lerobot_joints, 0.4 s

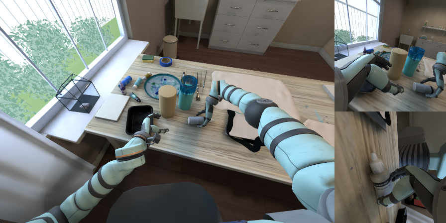R joints 65 32 -78 28 -96 119 -47, 495 -224 28, 7 54 -84, -100 7 -3, 60, tips 12 3 105, 18 75 106, 3 76 105. L joints 14 18 -46 129 4 -76 122, 401 -15 177, 36 -75 -56, -92 -40 -6, 60, tips 13 -3 105, 17 -76 105, 3 -76 105. Torso joints 276. Camera 118 -8 632, 60 -6 -80, -9 -100 1
{"right_j1.pos": 65.5, "right_j2.pos": 31.8, "right_j3.pos": -78.4, "right_j4.pos": 27.6, "right_j5.pos": -95.8, "right_j6.pos": 119.4, "right_j7.pos": -47.3, "right_grip.pos": 74, "right_thumb_x.pos": 12.4, "right_thumb_y.pos": 3.2, "right_thumb_z.pos": 104.8, "right_index_x.pos": 17.6, "right_index_y.pos": 75.4, "right_index_z.pos": 105.6, "right_middle_x.pos": 3.2, "right_middle_y.pos": 76.0, "right_middle_z.pos": 105.3, "left_j1.pos": 13.6, "left_j2.pos": 17.5, "left_j3.pos": -46.0, "left_j4.pos": 128.8, "left_j5.pos": 4.1, "left_j6.pos": -76.3, "left_j7.pos": 122.5, "left_grip.pos": 74, "left_thumb_x.pos": 12.9, "left_thumb_y.pos": -3.1, "left_thumb_z.pos": 104.6, "left_index_x.pos": 17.5, "left_index_y.pos": -75.9, "left_index_z.pos": 105.1, "left_middle_x.pos": 3.1, "left_middle_y.pos": -75.5, "left_middle_z.pos": 105.5, "t1.pos": 276.4}

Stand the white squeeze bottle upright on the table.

{"right_j1.pos": 65.4, "right_j2.pos": 31.1, "right_j3.pos": -78.4, "right_j4.pos": 26.8, "right_j5.pos": -95.8, "right_j6.pos": 119.0, "right_j7.pos": -47.3, "right_grip.pos": 75, "right_thumb_x.pos": 12.5, "right_thumb_y.pos": 2.9, "right_thumb_z.pos": 104.8, "right_index_x.pos": 17.6, "right_index_y.pos": 75.8, "right_index_z.pos": 105.6, "right_middle_x.pos": 3.2, "right_middle_y.pos": 75.5, "right_middle_z.pos": 105.3, "left_j1.pos": 13.6, "left_j2.pos": 17.5, "left_j3.pos": -46.0, "left_j4.pos": 128.7, "left_j5.pos": 4.1, "left_j6.pos": -76.3, "left_j7.pos": 122.5, "left_grip.pos": 74, "left_thumb_x.pos": 13.0, "left_thumb_y.pos": -3.2, "left_thumb_z.pos": 104.6, "left_index_x.pos": 17.4, "left_index_y.pos": -76.0, "left_index_z.pos": 105.5, "left_middle_x.pos": 3.1, "left_middle_y.pos": -75.0, "left_middle_z.pos": 105.7, "t1.pos": 276.4}
